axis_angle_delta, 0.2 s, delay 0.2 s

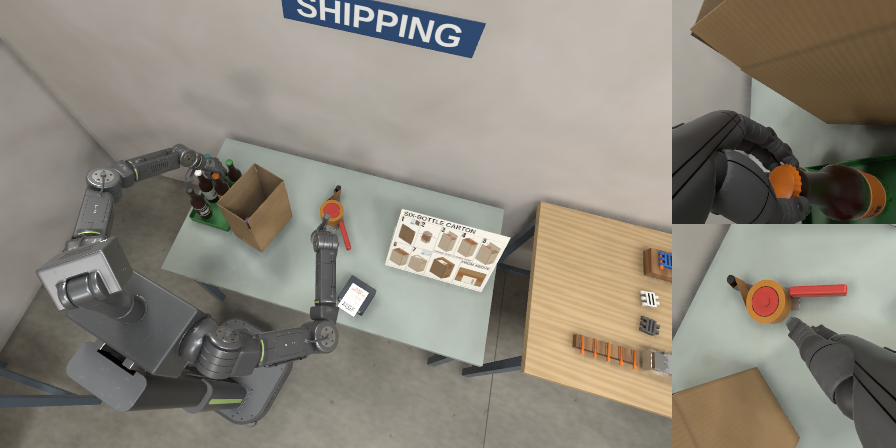R 579 -123 1059, 15 93 -35, 38 -38 -84, 25, tips 46 87 63, 22 120 81, 4 129 86, -15 122 82, -34 103 72. L 604 329 992, -2 21 -98, -67 72 17, 22, tips 13 -23 104, 21 -57 105, 6 -58 105, -8 -34 48, -18 -35 43. Base. Camera 126 -495 2370, 35 19 -91, 49 -87 0

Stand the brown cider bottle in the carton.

right position: -0.1 0.0 0.0; thumb: 0.0 0.0 0.0; index: 0.0 0.0 0.1; middle: 0.0 -0.1 0.1; ring: 0.0 0.0 0.0
left position: -0.1 -0.1 11.8; gripper: 0.7; thumb: 0.2 -2.4 -0.9; index: -0.2 1.1 -0.3; middle: -0.1 1.4 -0.5; ring: 0.0 -0.1 -0.1; little: 0.0 0.0 -0.1
base: 0.0 0.0 0.0
